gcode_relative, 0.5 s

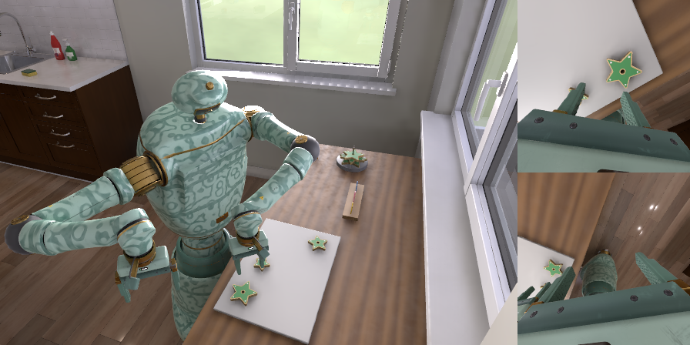R 364 -396 221, 0 -1 -100, -50 -86 1, 110. L 410 -105 92, 0 0 -100, -46 -89 0, 65. Base. Camera 955 -594 943, -58 58 -56, 72 69 -4

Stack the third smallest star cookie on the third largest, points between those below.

T1 G91 G1 X0.1 Y-0.3 Z-0.2
T2 G91 G1 X-1.2 Y-31.6 Z-25.3 A-0.3 B0.1 C-4.4 S64.5
